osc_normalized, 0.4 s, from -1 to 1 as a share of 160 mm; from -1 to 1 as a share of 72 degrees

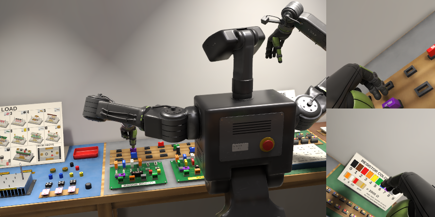R 424 -284 469, 0 0 -100, 100 0 0, 96, tips 15 -12 123, 21 106 124, 4 106 125, -13 107 122, -28 104 102. L 592 344 56, 4 0 -100, -100 0 -4, 18, tips 15 -30 124, 24 -63 125, 6 -63 125, -10 -40 66, -22 -39 60. Base. Camera -997 371 753, 94 -11 -31, -13 -99 -5

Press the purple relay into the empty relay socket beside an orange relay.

[0.000, 0.000, 0.000, 0.000, 0.000, 0.000, -1.00, 0.000, 0.000, 0.000, 0.000, 0.000, 0.000, 0.000, 0.000, 0.000, 0.000, 0.000, 0.000, 0.000, 0.000, 0.000, 0.000, 0.005, -0.112, 0.000, 0.000, 0.000, 0.62, 0.000, 0.000, 0.000, 0.000, 0.000, 0.000, 0.000, 0.000, 0.000, 0.000, 0.000, 0.000, 0.000, 0.000, 0.000, 0.000, 0.000, 0.000]
